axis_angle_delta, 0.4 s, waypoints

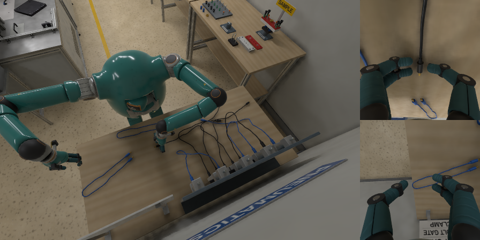R 345 -421 176, 1 0 -100, 0 100 0, 50, tips 0 -34 146, 12 33 147, -12 33 147. L 358 10 11, -1 -17 -99, 100 -4 0, 26, tips 0 22 130, 12 -21 131, -12 -21 131. Base. Camera 708 -23 974, -42 20 -88, 40 92 2

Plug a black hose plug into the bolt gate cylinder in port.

right gripper: 5.0; thumb: 0.0 0.0 0.0; index: 0.0 0.0 0.0; middle: 0.0 0.0 0.0
left position: 0.0 0.0 -1.2; rotation: -0.49 0.38 0.78 0.2; gripper: 2.6; thumb: 0.0 0.0 0.0; index: 0.0 0.0 0.0; middle: 0.0 -0.1 0.0
base: 0.0 0.0 0.0
